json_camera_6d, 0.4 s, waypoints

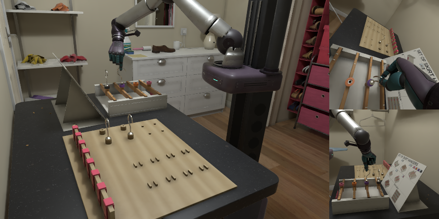R -230 -218 1269, -3 93 37, 6 37 -93, 0, tips 16 40 124, 17 52 126, 6 44 67, -10 33 67, -21 40 54. Base. Camera 1223, 3 -93 -37
{"arm": {"position": [-0.230, -0.218, 1.269], "rotation": [0.997, 0.008, 0.073, 0.064, 0.374, -0.925], "gripper": 0.000, "thumb": [0.016, 0.040, 0.124], "index": [0.017, 0.052, 0.126], "middle": [0.006, 0.044, 0.067], "ring": [-0.010, 0.033, 0.067], "little": [-0.021, 0.040, 0.054]}, "base": [0.000, 0.000, 0.000]}

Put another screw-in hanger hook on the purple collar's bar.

{"arm": {"position": [-0.231, -0.215, 1.270], "rotation": [0.997, 0.008, 0.073, 0.064, 0.374, -0.925], "gripper": 0.001, "thumb": [0.016, 0.043, 0.123], "index": [0.017, 0.049, 0.125], "middle": [0.006, 0.044, 0.067], "ring": [-0.010, 0.033, 0.067], "little": [-0.021, 0.041, 0.054]}, "base": [0.000, 0.000, -0.001]}
